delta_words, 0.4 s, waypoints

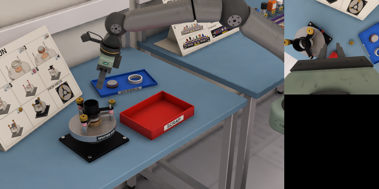R -155 787 1404, -29 96 2, 8 0 100, 30. Base. Camera 1810, -1 51 86, 100 2 0

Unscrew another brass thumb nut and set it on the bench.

R left 30 up 35 near 129 tipaway 2 cw 17 tipleft 9 B500500500
